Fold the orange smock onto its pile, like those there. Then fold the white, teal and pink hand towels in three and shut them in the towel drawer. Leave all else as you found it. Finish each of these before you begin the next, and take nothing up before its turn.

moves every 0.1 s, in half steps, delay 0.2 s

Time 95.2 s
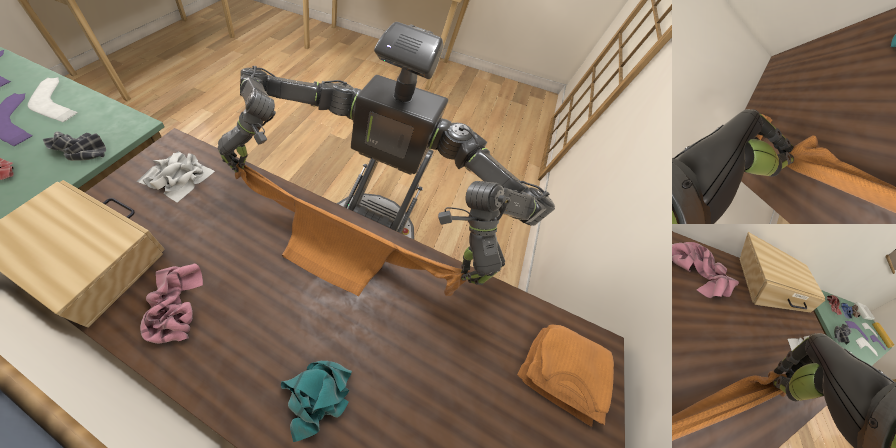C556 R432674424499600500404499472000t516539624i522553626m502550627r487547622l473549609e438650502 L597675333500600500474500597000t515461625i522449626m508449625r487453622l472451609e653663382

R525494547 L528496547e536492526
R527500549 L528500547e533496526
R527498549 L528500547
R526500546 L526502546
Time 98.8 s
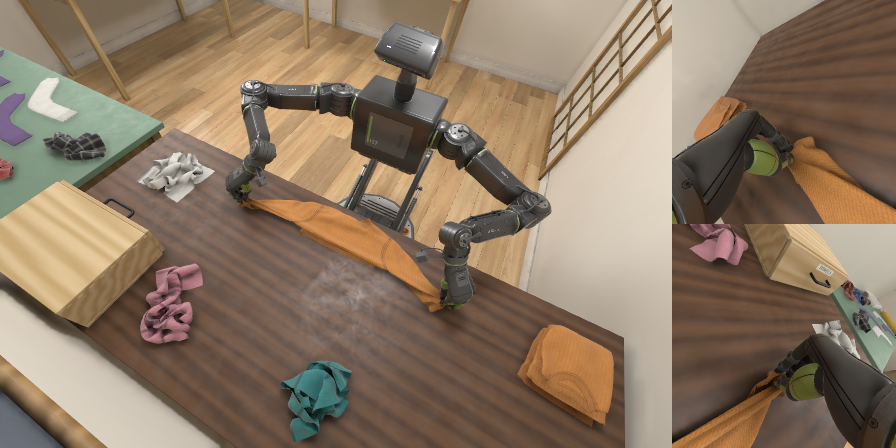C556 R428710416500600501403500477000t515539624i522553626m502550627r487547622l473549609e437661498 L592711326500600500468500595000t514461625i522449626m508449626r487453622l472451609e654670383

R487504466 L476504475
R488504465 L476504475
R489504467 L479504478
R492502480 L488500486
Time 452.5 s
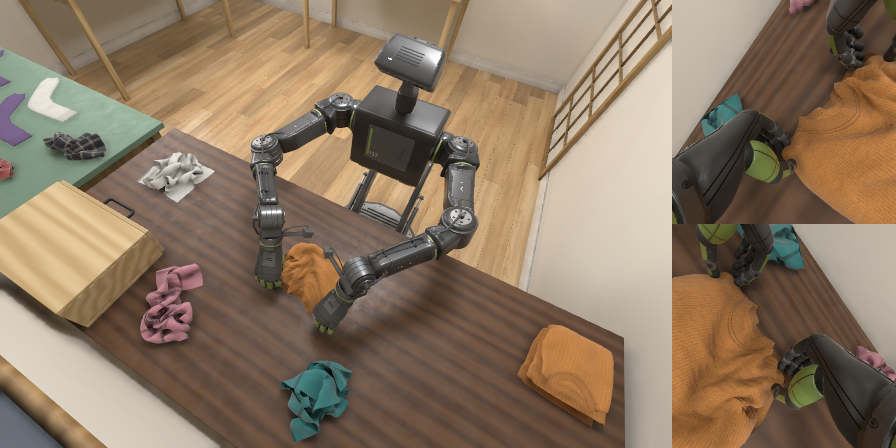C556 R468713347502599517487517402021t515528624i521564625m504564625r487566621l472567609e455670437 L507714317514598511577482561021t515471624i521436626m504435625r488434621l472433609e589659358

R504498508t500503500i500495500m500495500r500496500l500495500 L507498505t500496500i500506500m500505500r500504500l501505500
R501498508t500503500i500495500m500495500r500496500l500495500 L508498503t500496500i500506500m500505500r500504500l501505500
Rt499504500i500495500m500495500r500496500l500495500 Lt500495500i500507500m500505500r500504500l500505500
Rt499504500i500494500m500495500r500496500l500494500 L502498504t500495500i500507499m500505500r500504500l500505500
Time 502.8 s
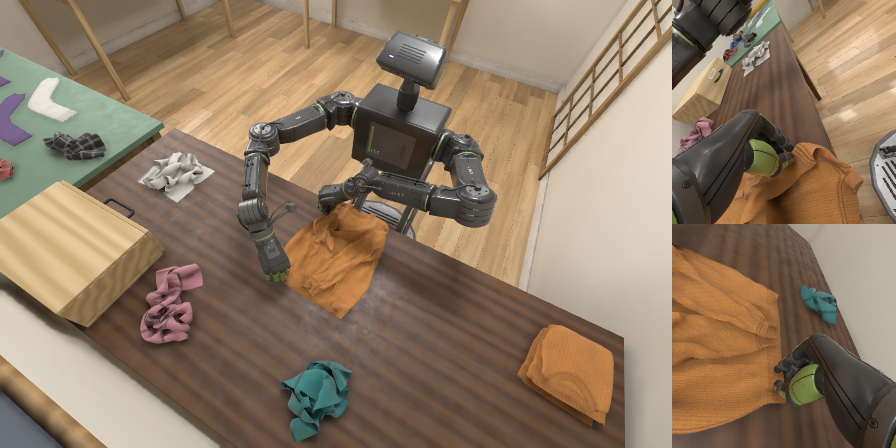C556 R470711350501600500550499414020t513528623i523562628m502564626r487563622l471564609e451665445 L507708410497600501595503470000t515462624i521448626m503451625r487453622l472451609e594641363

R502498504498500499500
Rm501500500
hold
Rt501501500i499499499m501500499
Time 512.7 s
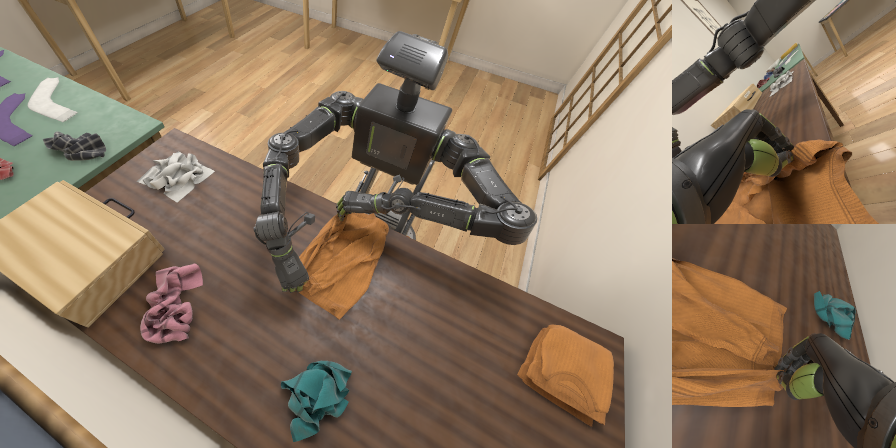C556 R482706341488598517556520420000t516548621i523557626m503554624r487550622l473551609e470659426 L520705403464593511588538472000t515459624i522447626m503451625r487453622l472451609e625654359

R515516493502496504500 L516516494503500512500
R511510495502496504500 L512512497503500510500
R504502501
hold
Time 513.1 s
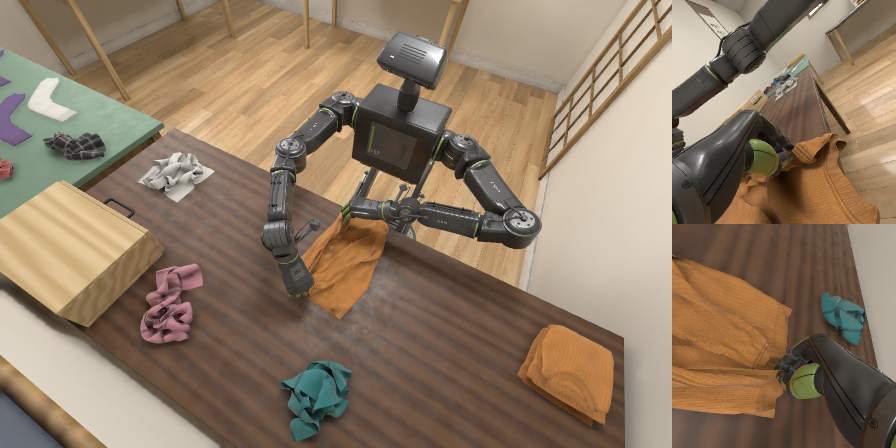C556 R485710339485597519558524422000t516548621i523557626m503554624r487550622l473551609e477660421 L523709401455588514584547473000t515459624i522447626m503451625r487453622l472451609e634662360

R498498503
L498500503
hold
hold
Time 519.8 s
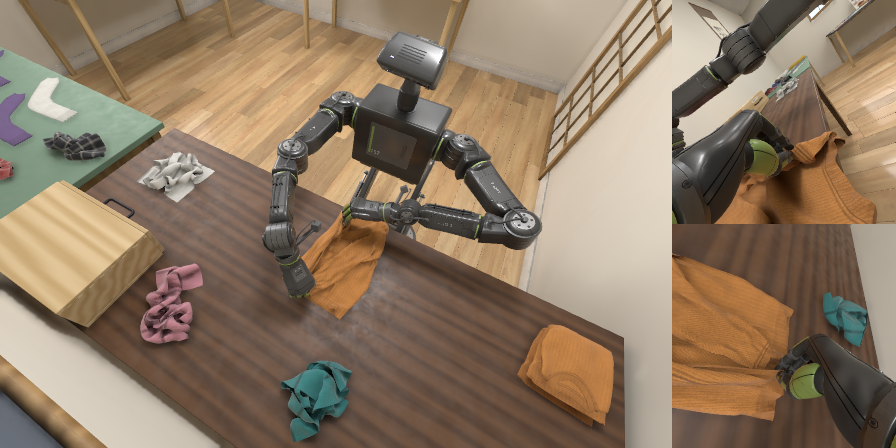C556 R486710339485597519558525422000t516548621i523557626m503554624r487550622l473551609e477661421 L523709401455588514584547473000t515459624i522447626m503451625r487453622l472451609e634663360

R503506500 L491508506502500504500
R506506499 L490508507
R506506499500502500500 L493506507500498503500
L497504505
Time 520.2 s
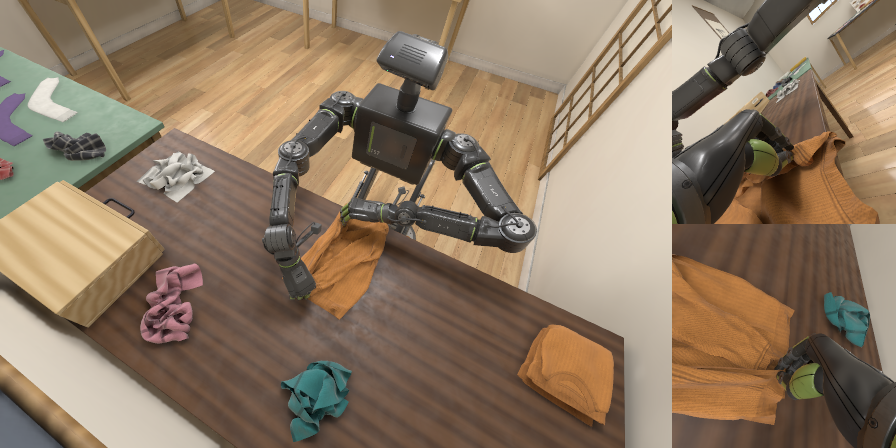C556 R486712338486597519558524422000t516548621i523557626m503554624r487550622l473551609e478662421 L521711402453587515583549474000t515459624i522447626m503451625r487453622l472451609e633667360

L498500503
hold
hold
hold
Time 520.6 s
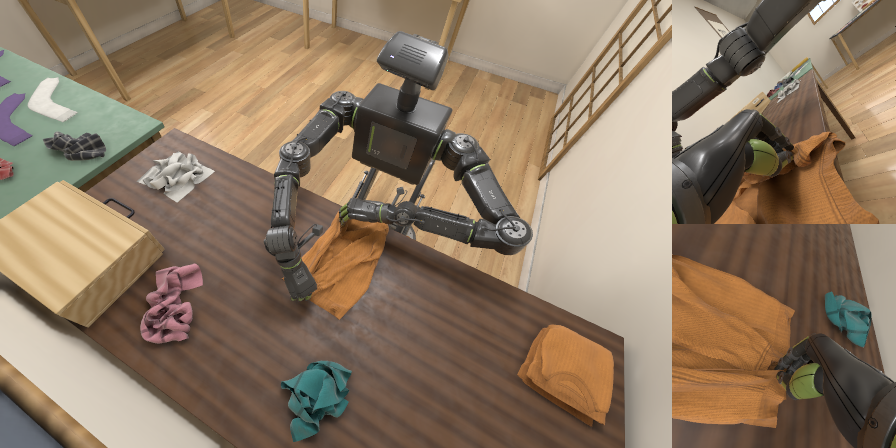C556 R487713338486597519558524422000t516548621i523557626m503554624r487550622l473551609e479662420 L520712402452587515583550475000t515459624i522447626m503451625r487453622l472451609e632670360

hold
R499498504
L498500503
R498498503
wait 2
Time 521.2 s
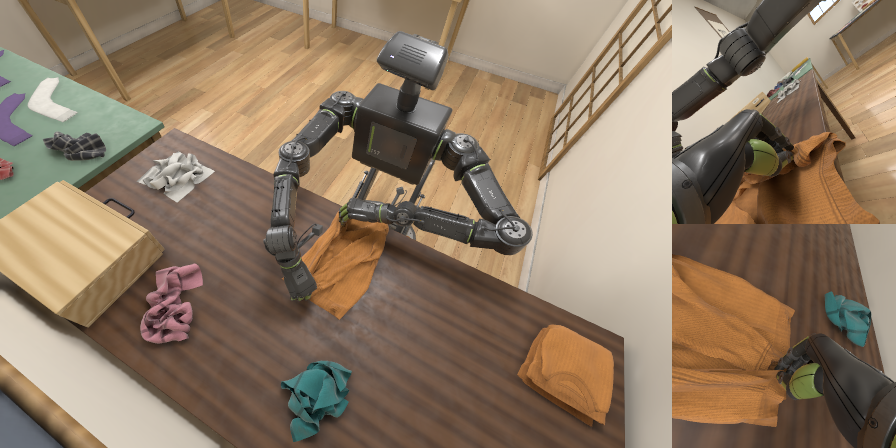C556 R487713338486597519557524422000t516548621i523557626m503554624r487550622l473551609e478662421 L520712402452587515583550475000t515459624i522447626m503451625r487453622l472451609e632671360

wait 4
Rt504526485i497478490m501492496r500502500l499502500 Lt505465480i497523489m502508495r500498500l499498500
Rt501506496i498492496m501503499r500509501l499507501 L500498503t502485492i499506496m501496498r499489501l498492501
Rt499482503i499509499m501514501r500521501l499519501 Lt500510499i499488499m500481501r499479500l498480501
Rt499473503i499515499m501514500r500516500l500520500 Lt499520501i499482499m499478501r499475501l500479500
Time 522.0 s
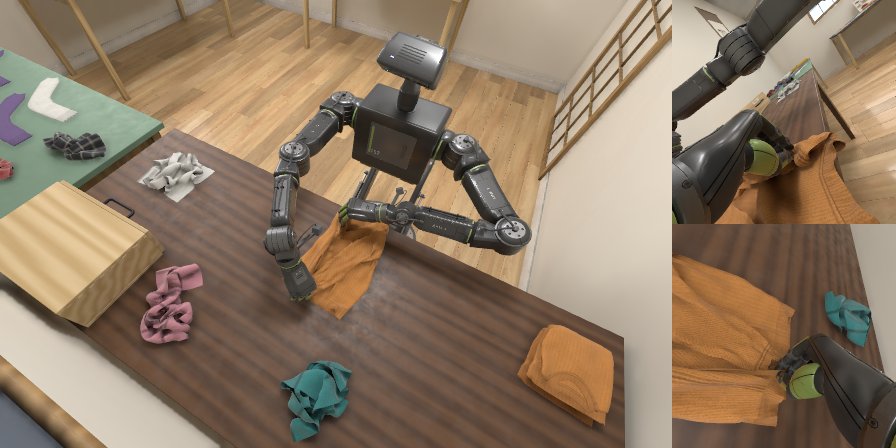C556 R486713338486597519558524422000t516548621i522557626m503554625r487550622l472552609e479662421 L520712403452587515583550475000t516459624i522447626m505450625r487452622l472450609e632671360

Rt500470504i499516500m500516501l501512499 Lt500525502i499480499m499480500r501484499l501485499
Rt500483501i500510500m500509500r500507499l501508499 Lt500516502i500488500m500491500l501492499
Rt500495500i500503500m500505500 Lt500505501i500496500l501495500
Rt500501500 Li500501500m500501500l501497500
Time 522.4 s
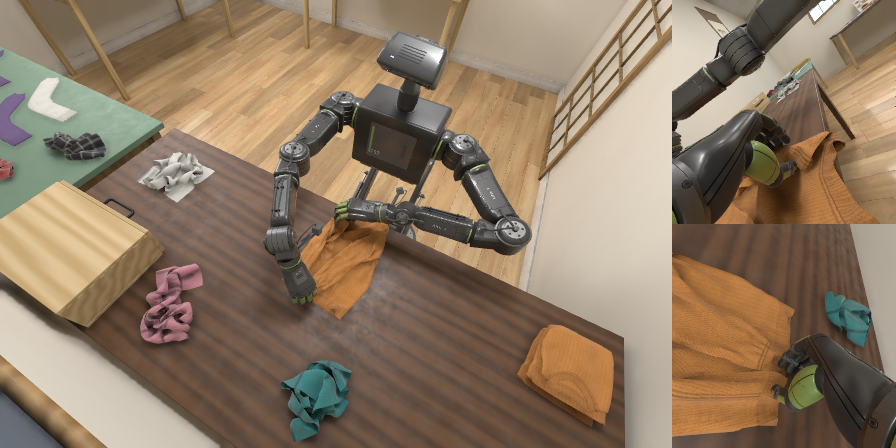C556 R486713338486597519558524422037t515520624i521573625m504572625r487568622l472571609e479662421 L520712403452587515583550475038t515479624i521427625m504427625r487427622l471428609e632671360

Lt500499500
Rm500499500 Li500501500
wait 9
R502482504495502497500 L503484500498500496500
R505466506492504494500e470482521 L505468496497500490500
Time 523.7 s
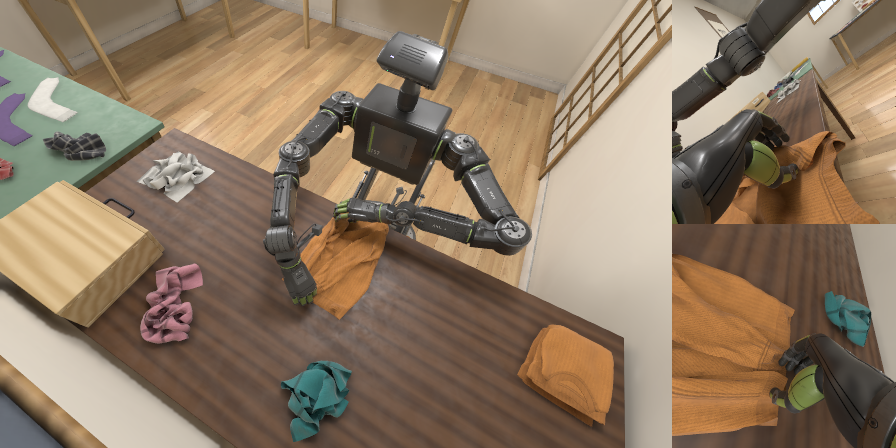C556 R486713338486597519558524422036t515521624i521573625m504572625r487573622l472574609e479662421 L520712403452587515583550475037t515479625i521428625m504427625r488427621l472425609e632671360

R504458508490506493500 L505462496497498488500
R505460506490506493500 L506464499497498488500
R505462503490506493500 L506464499497498488500
R505464503490506493500 L505466496497498488500
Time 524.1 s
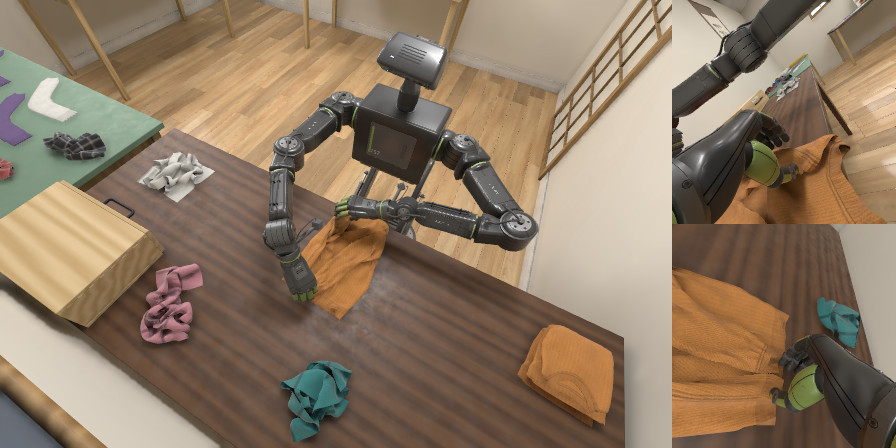C556 R487706338491599514556517419036t515521624i521573625m504572625r487573622l472574609e472659425 L521706401458590513586544475037t515479625i521428625m504427625r488427621l472425609e631659360

R502476504 L504478498e497460505
Le498482503
hold
hold
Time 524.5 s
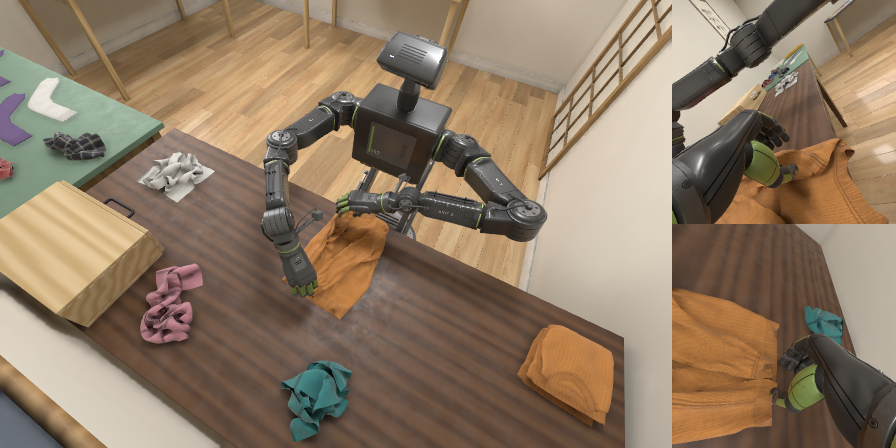C556 R488701339495599509553511416036t515521624i521573625m504572625r487573622l472574609e469657427 L523701400464593511589538475037t515479625i521428625m504427625r488427621l472425609e630651361

hold
R500494520496498499500t500504500i500496500m500496500r500495500l500495500 L515496479498496496500t500495500i500504500m500505500r500505500l500505500
R502492536 L530494455497494490500
R501490543495498497500t500504500i500496500m500496500l500496500 L537490445497492488500t500495500i500504500l500505500
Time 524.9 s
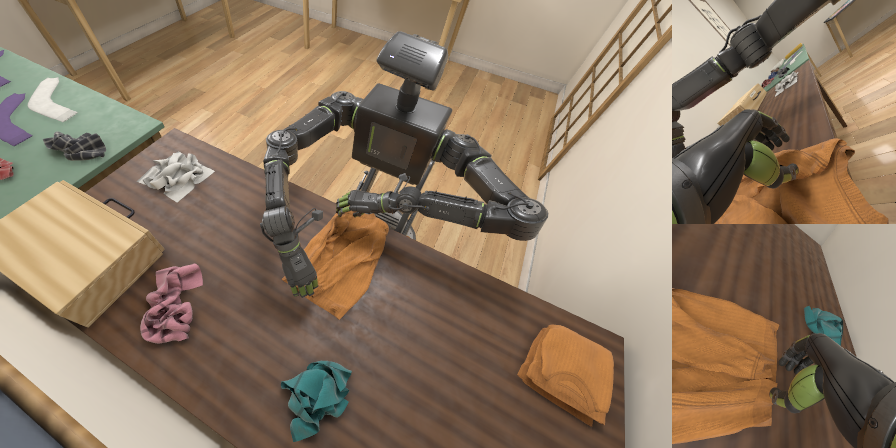C556 R488701338495599509554511416036t515521624i521573625m504572625r487573622l472574609e469657427 L523701400464593511589538475037t515479625i521428625m504427625r488427621l472425609e630651361

R503490541495498497500t500503500i500499500m499500500 L536490447497492488500t500496499m500501500r500502500
R500490542497498498500t501512497i500494499m500497499e465492539 L537492445497494488500t501487497i500506499m500503499
R501490540497498498500t500503500i500498500m500499500 L535492444497494488500t500496499i500502500m500501500r500501500
R504492542497498498500t501511498i500494499m500496500 L532492442497492488500t501491498i500505499m500503499
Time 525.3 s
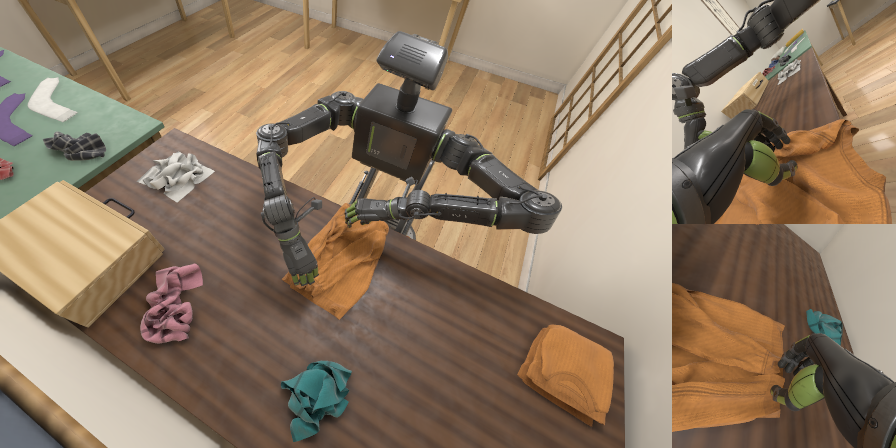C556 R489699347496600505555506417028t515526624i521569625m504568625r487568622l472570609e458656437 L531699388471596506593529480026t515473624i521432625m504432625r488432621l472431609e641648365

R511492547495496497500t500499501i500501501m500501501 L525494441498492489500t499506502i500498501m500500501
R518492557497494498500t499495501i500502500 L511496437497492490500e502498501
R528496567500492497500i500503501 L497496432497492490500e486494495
R536498573500492497500 L488496427499492492500e477494491
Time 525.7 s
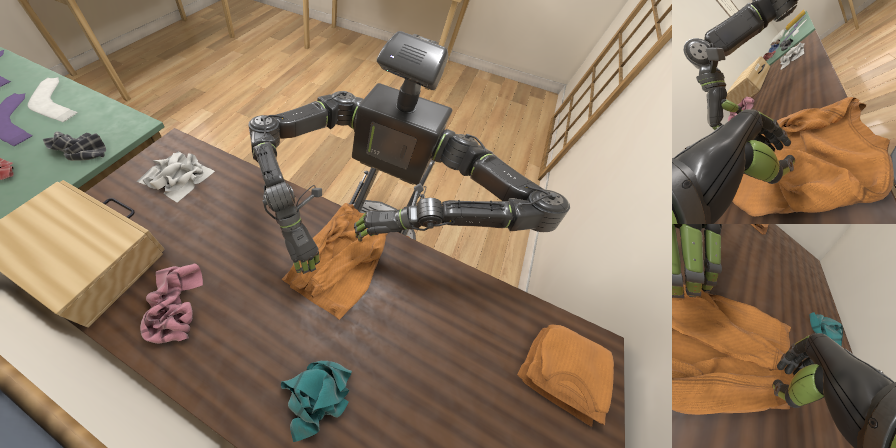C556 R490698355497600502557503418015t516534623i521564625m504566625r487568622l472570609e453656444 L537698376479598504596522484016t516466623i521436625m504435625r488433621l472431609e645649366

R541498576500490497500 L484498427499492492500t500501500
R543496577498490499500 L481498427499492492500
R544498576498490499500e481496540 L481498427499492492500
R546498573500490497500e486492534 L481498427499492492500
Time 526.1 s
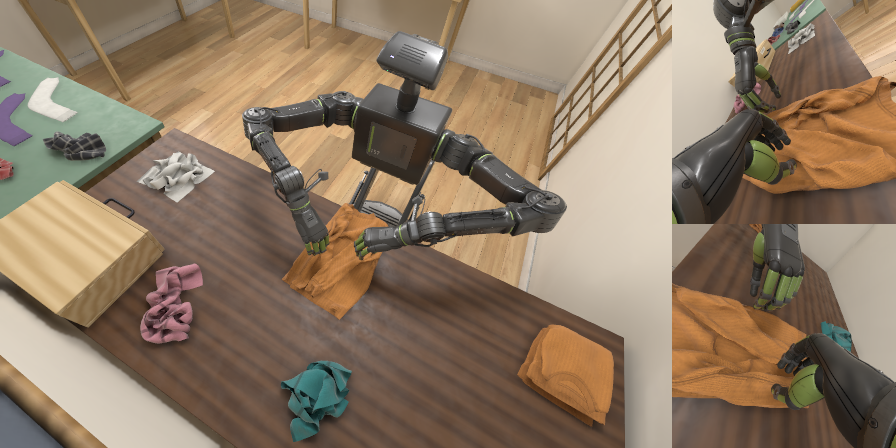C556 R498697372499600501563501422025t515527624i521567626m504567625r487568622l472570609e446656456 L535698358486599502598515490024t515472625i521434626m504434626r488433621l472431609e639648364

R551500563500492497500 L477500432497492493500
R563500545501492498500 L470504439497492493500
R575502529503490502500 L465508446498494496500
R584502516505490503500 L462512450498496499500
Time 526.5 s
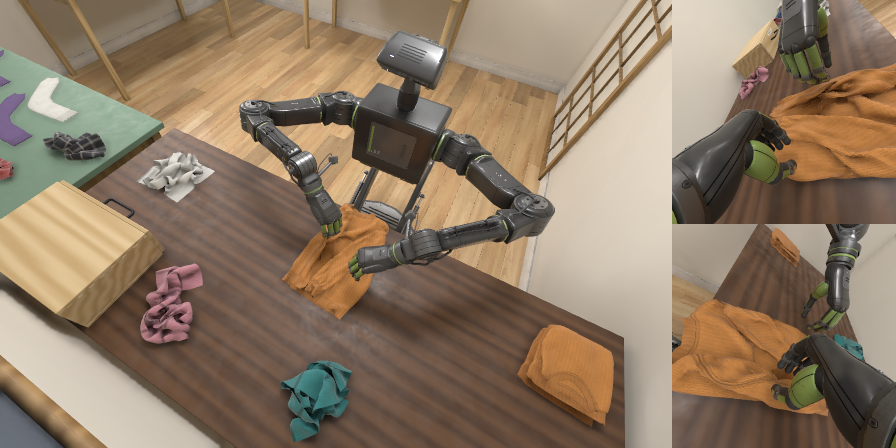C556 R509698386500600499568500426026t515527624i521567626m504567625r487568622l472570609e444655460 L531699343491600501600509496024t515472625i521434626m504434626r488433621l472431609e629648361

R588504511505490503500 L459514454500496497500e441506493
R587504506503490502500 L460512459500494497500
R585506502503492502500e545482437 L461512465
R582512492502496504500e552484434 L468516472498498499500
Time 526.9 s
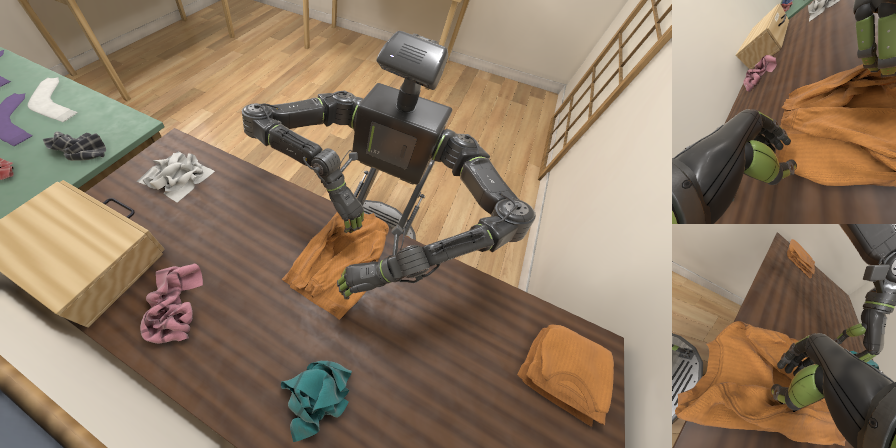C556 R527699389497600502573504432026t515527624i521567626m504567625r487568622l472570609e451652448 L522702332494600501600506499024t515472625i521434626m504434626r488433621l472431609e616650359

R579518483504498505500e558490433 L475518480498498499500
R576522476504500505500e566498432 L478520486
R569522476504500505500e562502441 L481518492
R543516484e540502465 L490510497
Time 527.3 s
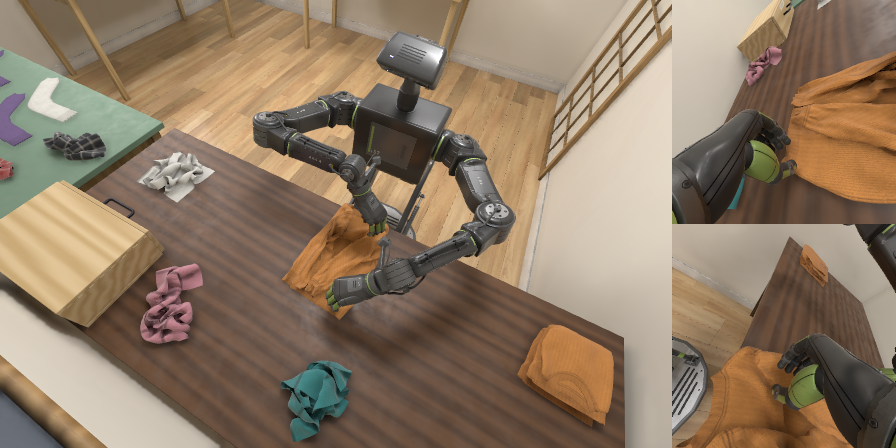C556 R543701387494600505575507434026t515527624i521567626m504567625r487568622l472570609e460649437 L516705326495600500600505501024t515472625i521434626m504434626r488433621l472431609e609653358

L497502500
hold
R498496503
hold
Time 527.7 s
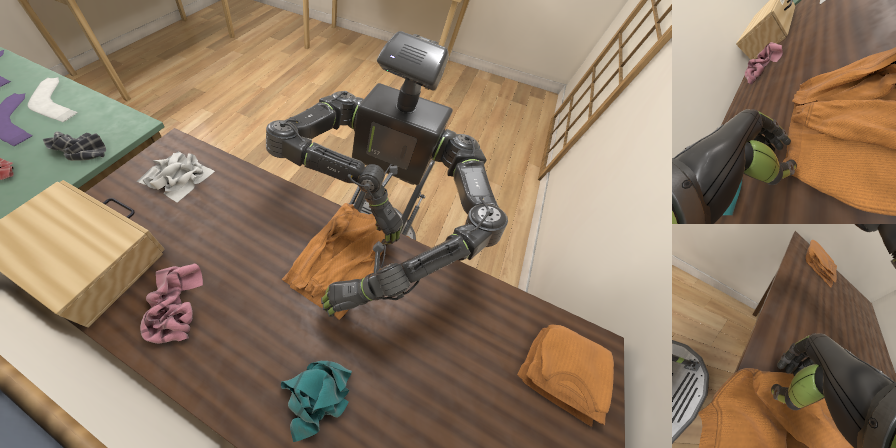C556 R552705383492599507575511434026t515527624i521567626m504568625r487568622l472570609e469649428 L514708325495600500600505501024t515472625i521434626m504434626r488433621l472431609e606655358

hold
hold
L502496501
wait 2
R500498500
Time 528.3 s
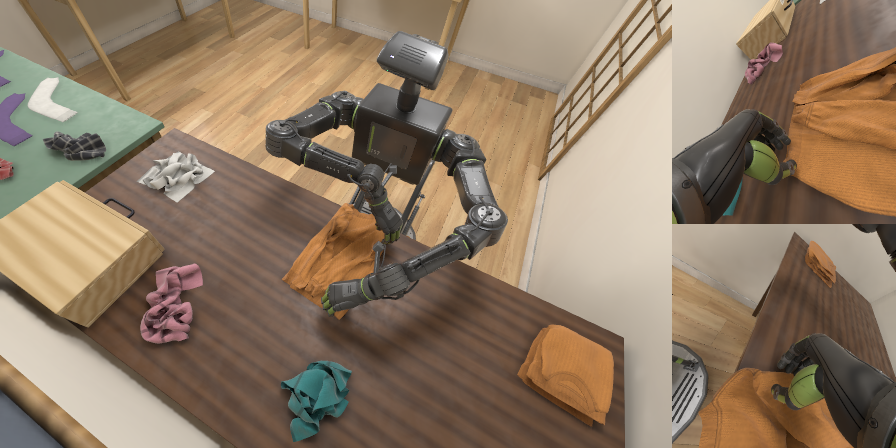C556 R552705383492599506575510434026t515527624i521567626m504568625r487568622l472570609e469649429 L514708325495600500600505501024t515472625i521434626m504434626r488433621l472431609e606655358

hold
R500506503 L499504502
R499522504 L500518500
R498534503 L503530500
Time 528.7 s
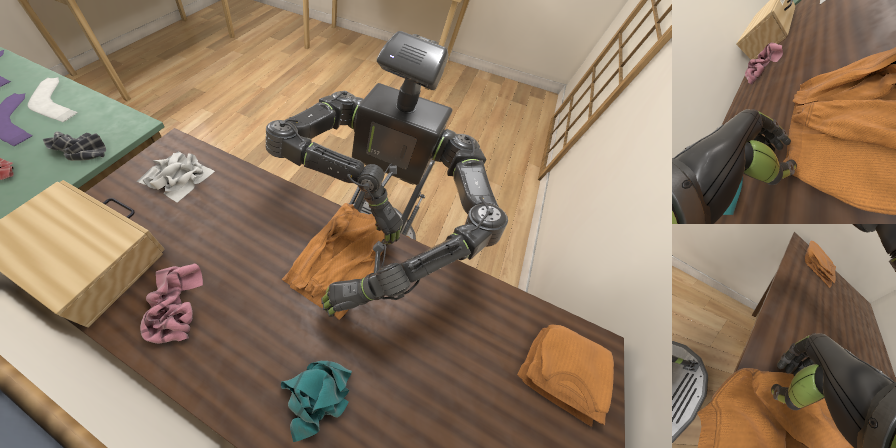C556 R552705383492599506575510434026t515527624i521567626m504568625r487568622l472570609e469649429 L514708324495600500600505501024t515472625i521434626m504434626r488433621l472431609e606655358

R498536503 L503534500
R498528503501500498500 L503524500
hold
L500500503
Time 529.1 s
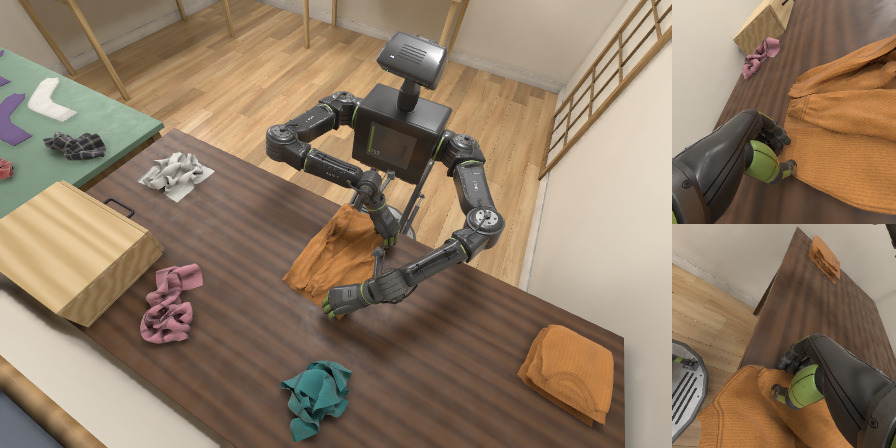C556 R552712383492599507575510434026t515527624i521567626m504568625r487568622l472570609e469653428 L515715324495600500600505501024t515472625i521434626m504434626r488433621l472431609e606658358

R500498503
hold
hold
hold
R500500503 L499500502
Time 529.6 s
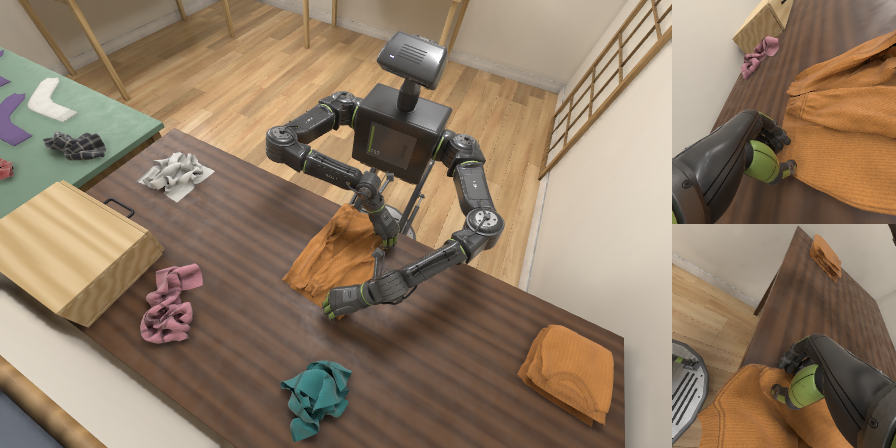C556 R552713383493599507575510434026t515527624i521567626m504568625r487568622l472570609e468654428 L515716324495600500600505501024t515472625i521434626m504434626r488433621l472431609e606659358

R500504503 L499502502
R499506502 L500504503
R498504503 L500504503
R498504503 L500504503
R499504502 L499506502
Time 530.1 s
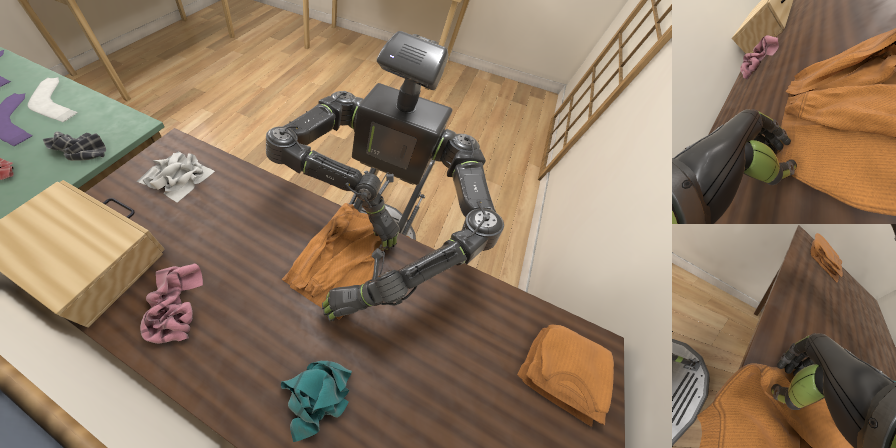C556 R552714384493599507575510434026t515527624i521567626m504568625r487568622l472570609e468655428 L515716324495600500600505501024t515472624i521434626m504434626r488433621l472431609e606660358

R499506502
hold
R498504503
R498504503 L500506503
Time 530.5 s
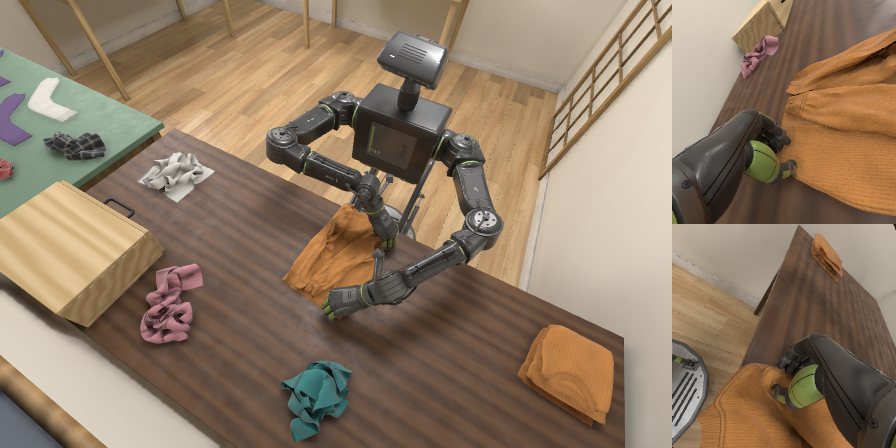C556 R552715384493600506575510434025t515527624i521567626m504567624r487568622l472570609e468656428 L515716324495600500600505501024t515473624i521434626m504434626r488433621l472431609e606660358

hold
Lt501501500
Rm500502502
R498504503
Rt500505500i500494500m500497501r500495500l500495500 Lt500496500i500506500m500506500r500504500l500505500
Rm500496501
Ri500494500r500495500l500494500 Li500507500m500506500r500505500l500505500
Rt500504500i500494500m500496501r500495500l500494500 Lt500496500i500507499m500506499r500505500l500506500
R498504503t500504500i500494500m500496501r500495500l500494500 Lt500496500i500507499m500506499l500506500
